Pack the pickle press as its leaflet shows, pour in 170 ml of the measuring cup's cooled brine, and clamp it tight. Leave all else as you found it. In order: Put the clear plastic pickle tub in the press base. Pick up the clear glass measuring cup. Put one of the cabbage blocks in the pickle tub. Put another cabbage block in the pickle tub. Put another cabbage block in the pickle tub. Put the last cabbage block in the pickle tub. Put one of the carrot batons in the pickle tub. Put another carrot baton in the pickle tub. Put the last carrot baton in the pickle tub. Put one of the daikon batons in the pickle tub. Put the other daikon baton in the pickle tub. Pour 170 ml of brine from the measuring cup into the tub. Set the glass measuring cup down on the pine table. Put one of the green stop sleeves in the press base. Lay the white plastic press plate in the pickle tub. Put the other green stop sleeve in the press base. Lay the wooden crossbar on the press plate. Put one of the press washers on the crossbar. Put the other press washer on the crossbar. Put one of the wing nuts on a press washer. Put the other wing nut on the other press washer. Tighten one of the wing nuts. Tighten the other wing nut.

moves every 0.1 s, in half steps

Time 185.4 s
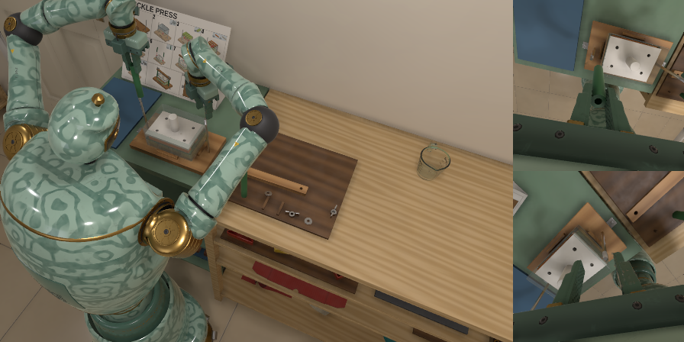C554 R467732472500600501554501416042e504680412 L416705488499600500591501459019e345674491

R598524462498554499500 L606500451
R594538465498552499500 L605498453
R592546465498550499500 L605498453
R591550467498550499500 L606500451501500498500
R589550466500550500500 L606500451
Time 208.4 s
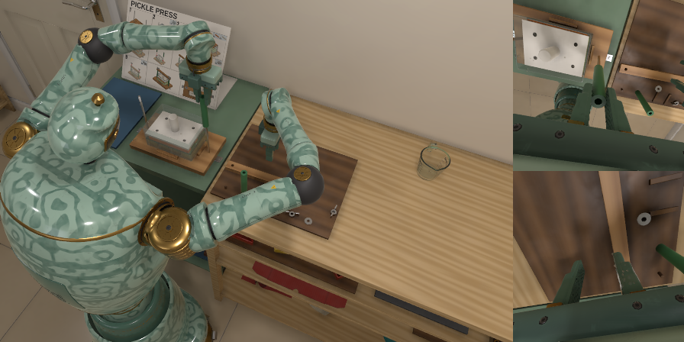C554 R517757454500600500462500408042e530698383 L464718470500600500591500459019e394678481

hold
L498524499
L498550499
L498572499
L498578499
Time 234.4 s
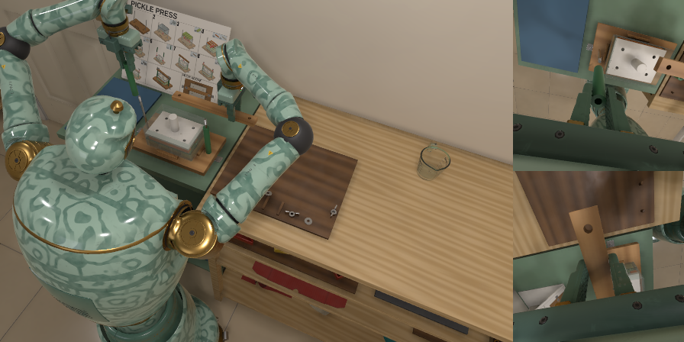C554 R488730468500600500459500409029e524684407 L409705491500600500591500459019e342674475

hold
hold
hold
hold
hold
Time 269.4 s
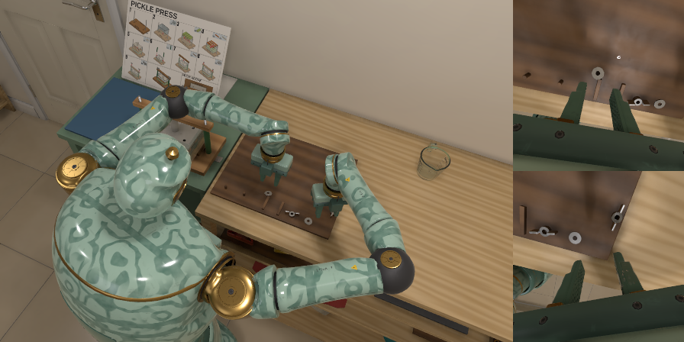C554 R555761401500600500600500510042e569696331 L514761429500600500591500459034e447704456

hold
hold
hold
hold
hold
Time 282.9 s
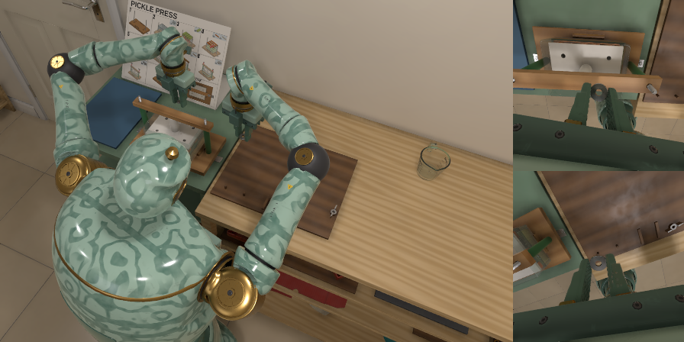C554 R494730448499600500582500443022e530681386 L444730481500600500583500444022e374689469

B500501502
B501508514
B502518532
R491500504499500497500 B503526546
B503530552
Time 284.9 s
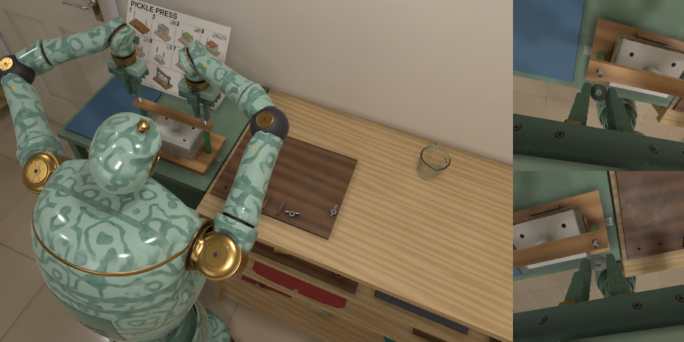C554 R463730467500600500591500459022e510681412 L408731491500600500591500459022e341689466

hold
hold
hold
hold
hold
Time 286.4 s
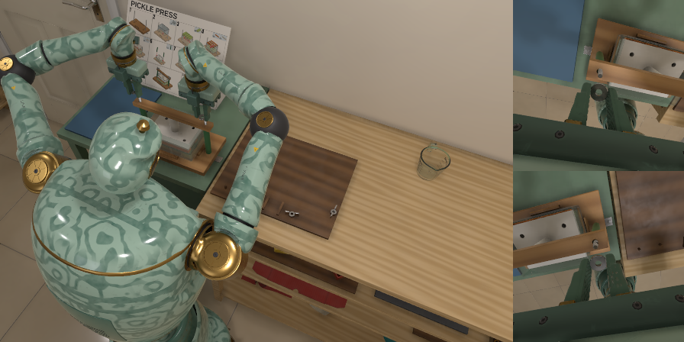C554 R463730467500600500591500459022e510681412 L408731491500600500591500459022e341689466

hold
hold
hold
hold
hold
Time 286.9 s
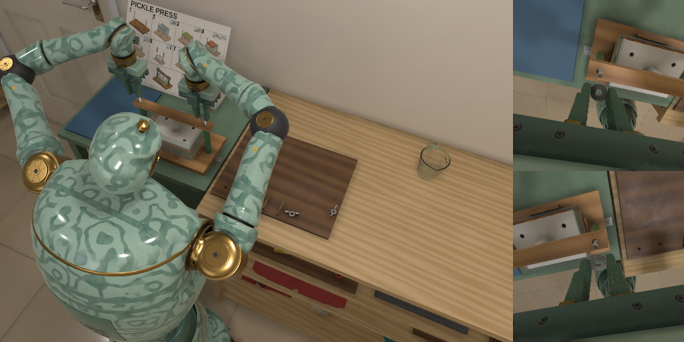C554 R463730467500600500591500459022e510681412 L408731491500600500591500459022e341689466

hold
hold
hold
hold
hold
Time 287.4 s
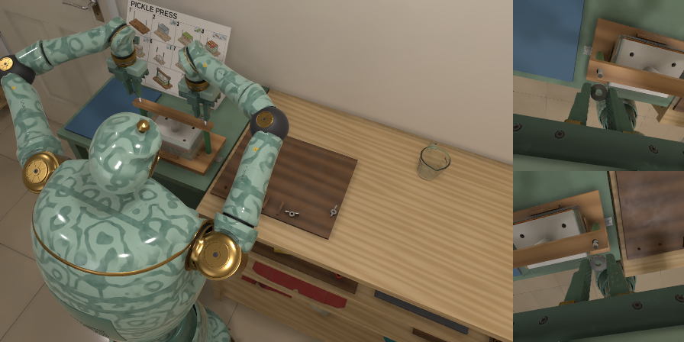C554 R463730467500600500591500459022e510681412 L408731491500600500591500459022e341689466

hold
hold
hold
hold
hold
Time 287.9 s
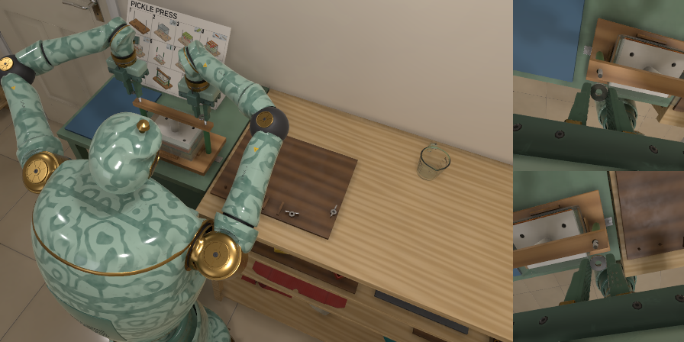C554 R463730467500600500591500459022e510681412 L408731491500600500591500459022e341689466

hold
hold
hold
hold
hold
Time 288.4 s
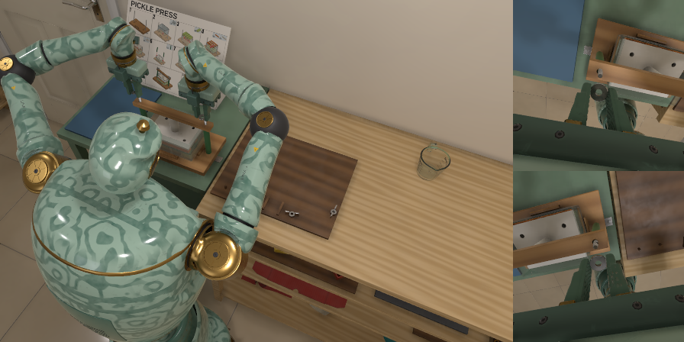C554 R463730467500600500591500459022e510681412 L408731491500600500591500459022e341689466

hold
hold
hold
hold
hold
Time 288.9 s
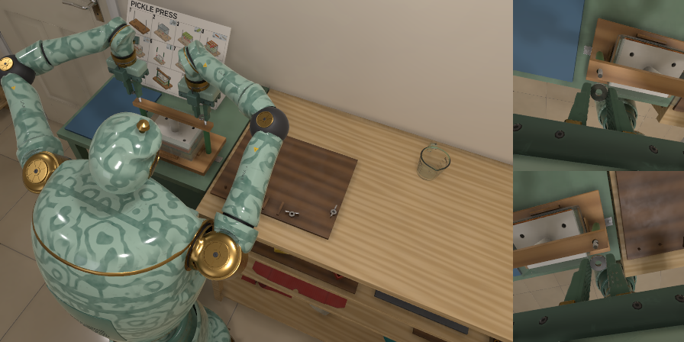C554 R463730467500600500591500459022e510681412 L408731491500600500591500459022e341689466

hold
hold
hold
hold
hold
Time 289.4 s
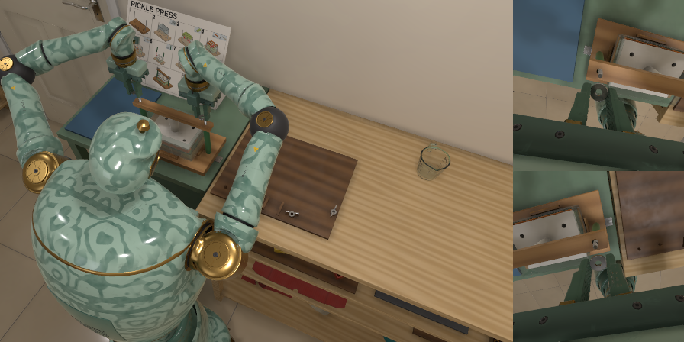C554 R463730467500600500591500459022e510681412 L408731491500600500591500459022e341689466

hold
hold
hold
hold
hold
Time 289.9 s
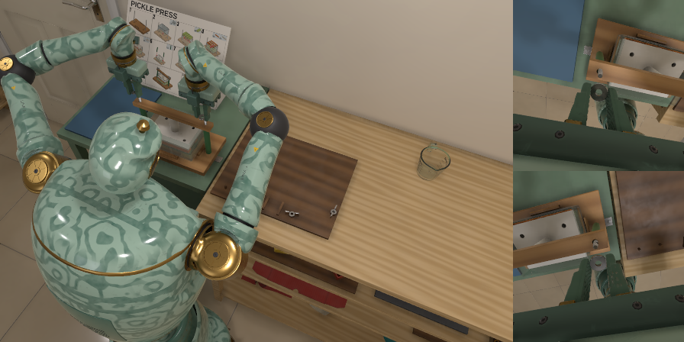C554 R463730467500600500591500459022e510681412 L408731491500600500591500459022e341689466

hold
hold
hold
hold
hold
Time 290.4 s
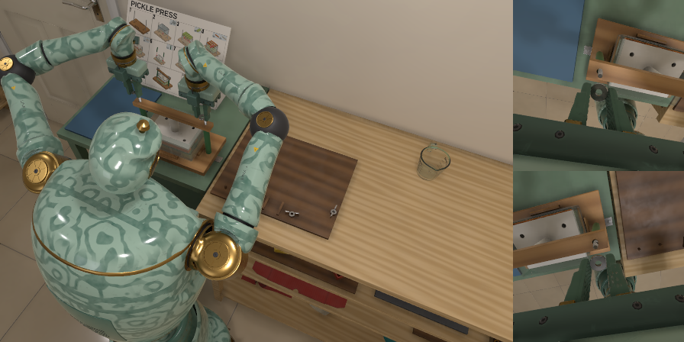C554 R463730467500600500591500459022e510681412 L408731491500600500591500459022e341689466

hold
hold
hold
hold
hold
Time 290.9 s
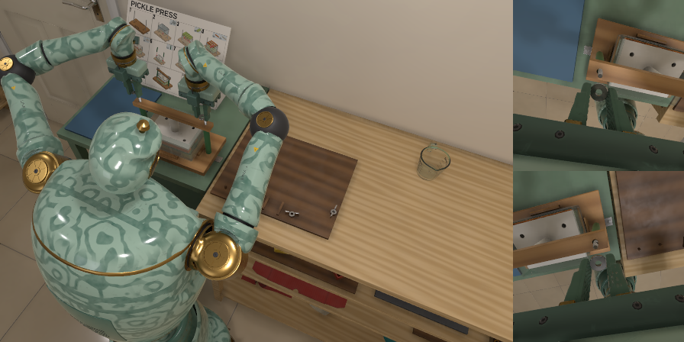C554 R463730467500600500591500459022e510681412 L408731491500600500591500459022e341689466

hold
hold
hold
hold
hold
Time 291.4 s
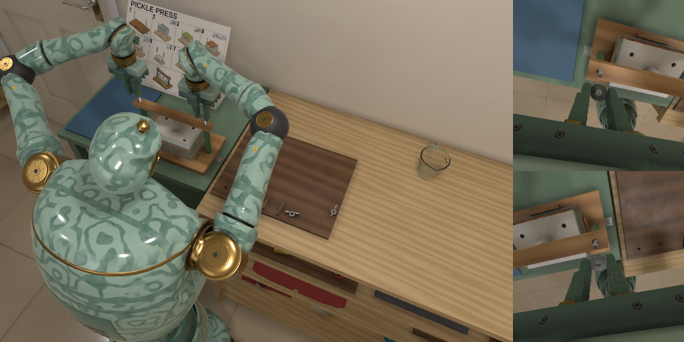C554 R463730467500600500591500459022e510681412 L408731491500600500591500459022e341689466

hold
hold
hold
hold
hold
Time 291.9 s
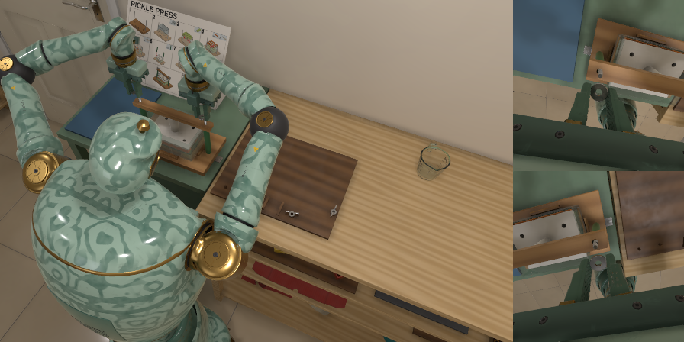C554 R463730467500600500591500459022e510681412 L408731491500600500591500459022e341689466

hold
hold
hold
hold
hold
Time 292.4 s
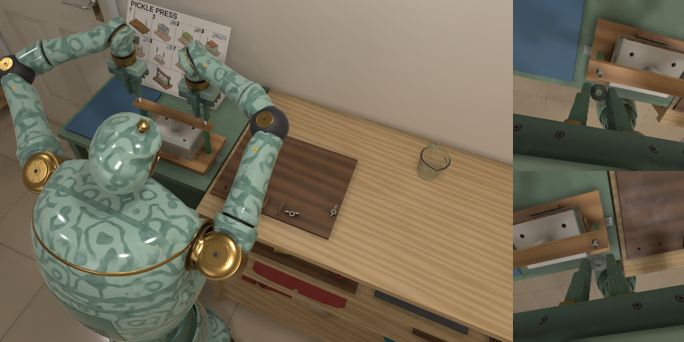C554 R463730467500600500591500459022e510681412 L408731491500600500591500459022e341689466

hold
hold
hold
hold
hold
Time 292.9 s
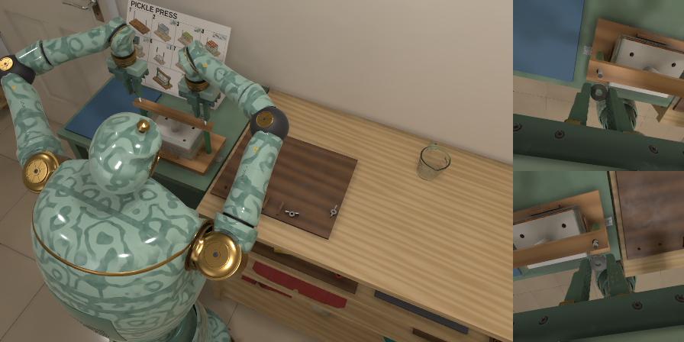C554 R463730467500600500591500459022e510681412 L408731491500600500591500459022e341689466

hold
hold
hold
hold
hold
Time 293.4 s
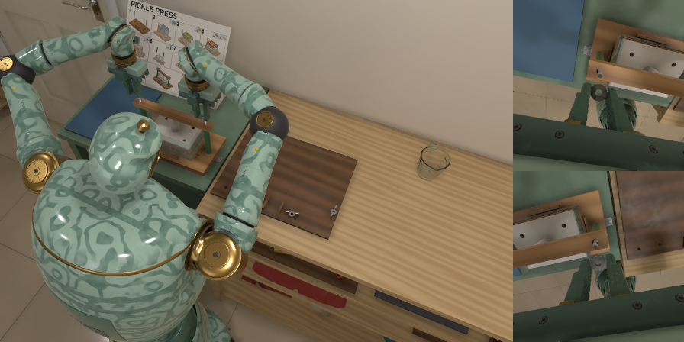C554 R463730467500600500591500459022e510681412 L408731491500600500591500459022e341689466

hold
hold
hold
hold
hold
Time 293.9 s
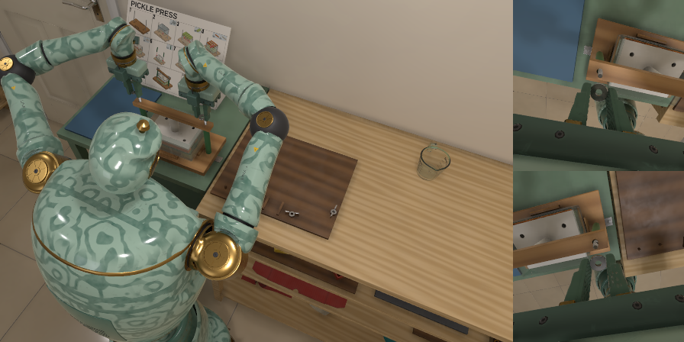C554 R463730467500600500591500459022e510681412 L408731491500600500591500459022e341689466

hold
hold
hold
hold
hold
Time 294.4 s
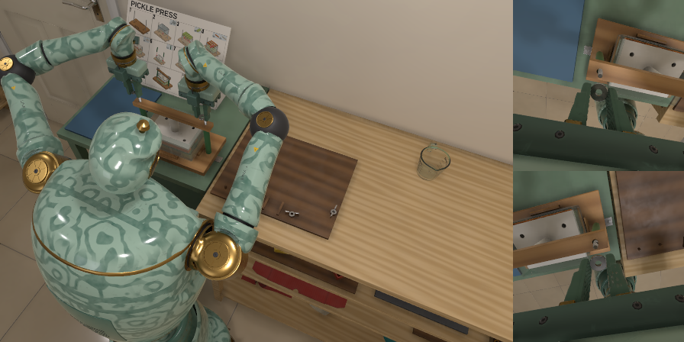C554 R463730467500600500591500459022e510681412 L408731491500600500591500459022e341689466

hold
hold
hold
hold
hold
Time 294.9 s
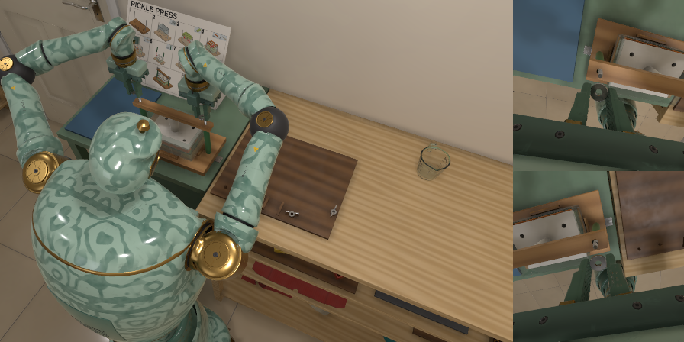C554 R463730467500600500591500459022e510681412 L408731491500600500591500459022e341689466

hold
hold
hold
L499502497508500498500
L499504497515500492500
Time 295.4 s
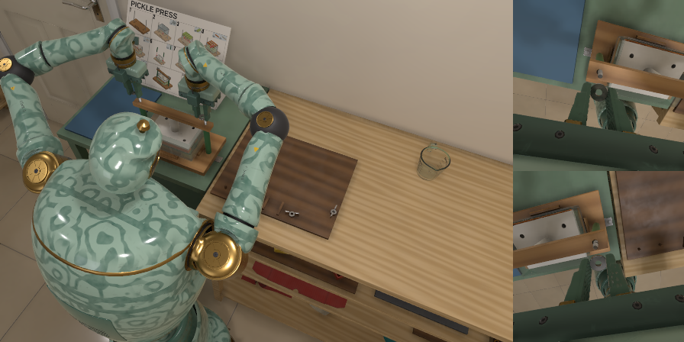C554 R463730467500600500591500459022e510681412 L408731491501600502591500460022e341689466

L499506497525500488500
L496508498529500488500
L497508496530502487500
L500508496526502487500
L499504497518500492500
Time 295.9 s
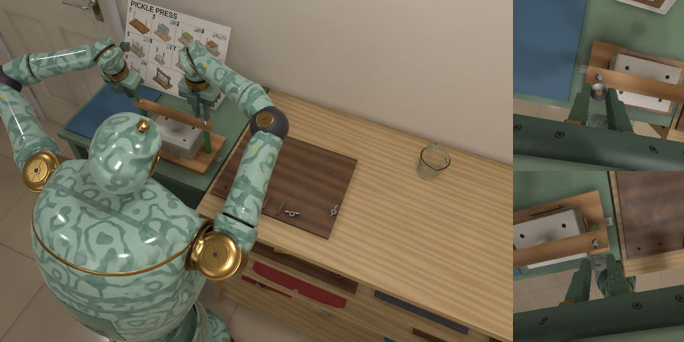C554 R463730467500600500591500459022e510681412 L408733490513595528591500459022e332695462

L499502497512500495500
hold
hold
hold
hold
